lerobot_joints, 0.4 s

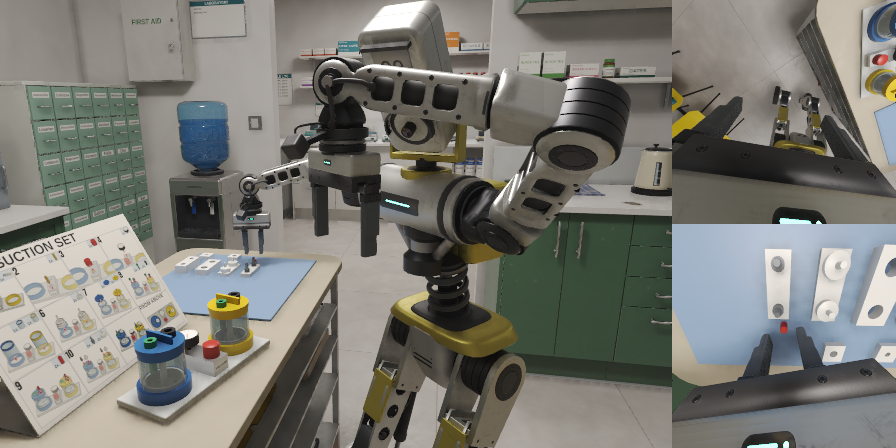R joints 78 119 -94 92 -84 75 -88, 164 -639 63, 0 0 -100, 87 -50 0, 34. L joints 140 44 -109 106 128 -98 59, 360 182 333, 0 0 -100, 0 -100 0, 110. Torso joints 425. Base. Camera 715 728 520, -51 -82 -25, -85 53 -1
{"right_j1.pos": 77.5, "right_j2.pos": 118.7, "right_j3.pos": -93.9, "right_j4.pos": 92.1, "right_j5.pos": -84.3, "right_j6.pos": 75.2, "right_j7.pos": -87.6, "right_grip.pos": 31, "left_j1.pos": 140.3, "left_j2.pos": 44.2, "left_j3.pos": -108.6, "left_j4.pos": 106.1, "left_j5.pos": 128.4, "left_j6.pos": -98.0, "left_j7.pos": 58.7, "left_grip.pos": 100, "t1.pos": 424.9, "forward.pos": 0.0, "left.pos": 0.0, "turn_left.pos": 0.0}

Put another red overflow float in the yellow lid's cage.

{"right_j1.pos": 77.2, "right_j2.pos": 117.2, "right_j3.pos": -98.3, "right_j4.pos": 91.0, "right_j5.pos": -84.1, "right_j6.pos": 70.5, "right_j7.pos": -87.6, "right_grip.pos": 31, "left_j1.pos": 140.3, "left_j2.pos": 44.2, "left_j3.pos": -108.6, "left_j4.pos": 106.0, "left_j5.pos": 128.4, "left_j6.pos": -98.0, "left_j7.pos": 58.7, "left_grip.pos": 100, "t1.pos": 424.9, "forward.pos": 0.1, "left.pos": 0.0, "turn_left.pos": 0.0}
